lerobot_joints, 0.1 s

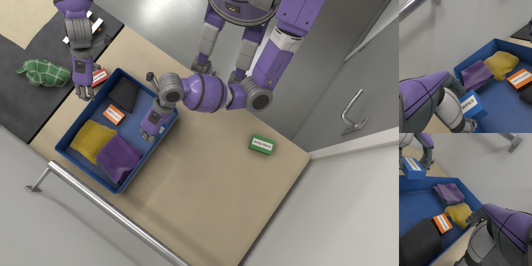R joints 113 87 -112 118 63 -40 30, 439 -347 142, 1 0 -100, 98 21 1, 96, tips 15 -10 123, 21 104 125, 4 104 126, -12 105 122. L joints 64 2 -55 98 12 -95 46, 494 -96 144, 1 0 -100, -98 22 -1, 46, tips 16 -15 124, 21 -76 125, 4 -76 125, -12 -75 122. Torso joints 480. Base. Camera 615 128 1302, -14 -6 -99, -40 92 0
{"right_j1.pos": 112.9, "right_j2.pos": 87.3, "right_j3.pos": -111.5, "right_j4.pos": 117.6, "right_j5.pos": 62.9, "right_j6.pos": -39.6, "right_j7.pos": 30.1, "right_grip.pos": 100, "right_thumb_x.pos": 15.4, "right_thumb_y.pos": -10.3, "right_thumb_z.pos": 123.3, "right_index_x.pos": 21.0, "right_index_y.pos": 103.9, "right_index_z.pos": 124.8, "right_middle_x.pos": 3.9, "right_middle_y.pos": 104.4, "right_middle_z.pos": 125.5, "right_ring_x.pos": -12.3, "right_ring_y.pos": 104.8, "right_ring_z.pos": 121.8, "left_j1.pos": 64.2, "left_j2.pos": 1.8, "left_j3.pos": -54.6, "left_j4.pos": 97.9, "left_j5.pos": 11.9, "left_j6.pos": -94.6, "left_j7.pos": 46.2, "left_grip.pos": 48, "left_thumb_x.pos": 15.9, "left_thumb_y.pos": -15.2, "left_thumb_z.pos": 124.3, "left_index_x.pos": 21.3, "left_index_y.pos": -76.1, "left_index_z.pos": 124.9, "left_middle_x.pos": 4.4, "left_middle_y.pos": -76.2, "left_middle_z.pos": 125.4, "left_ring_x.pos": -12.4, "left_ring_y.pos": -75.3, "left_ring_z.pos": 121.8, "t1.pos": 480.2, "forward.pos": 0.0, "left.pos": 0.0, "turn_left.pos": 0.0}

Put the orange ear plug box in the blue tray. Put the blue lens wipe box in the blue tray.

{"right_j1.pos": 111.8, "right_j2.pos": 88.4, "right_j3.pos": -111.1, "right_j4.pos": 120.5, "right_j5.pos": 54.1, "right_j6.pos": -43.2, "right_j7.pos": 43.9, "right_grip.pos": 100, "right_thumb_x.pos": 15.5, "right_thumb_y.pos": -10.4, "right_thumb_z.pos": 123.2, "right_index_x.pos": 21.0, "right_index_y.pos": 103.6, "right_index_z.pos": 124.5, "right_middle_x.pos": 3.9, "right_middle_y.pos": 104.3, "right_middle_z.pos": 125.5, "right_ring_x.pos": -12.2, "right_ring_y.pos": 104.0, "right_ring_z.pos": 121.7, "left_j1.pos": 64.2, "left_j2.pos": 0.4, "left_j3.pos": -55.2, "left_j4.pos": 96.9, "left_j5.pos": 11.1, "left_j6.pos": -94.5, "left_j7.pos": 46.8, "left_grip.pos": 32, "left_thumb_x.pos": 15.9, "left_thumb_y.pos": -24.3, "left_thumb_z.pos": 123.3, "left_index_x.pos": 21.2, "left_index_y.pos": -71.7, "left_index_z.pos": 124.3, "left_middle_x.pos": 4.6, "left_middle_y.pos": -74.1, "left_middle_z.pos": 125.1, "left_ring_x.pos": -12.7, "left_ring_y.pos": -73.2, "left_ring_z.pos": 121.8, "t1.pos": 480.2, "forward.pos": -0.2, "left.pos": 0.0, "turn_left.pos": 0.0}
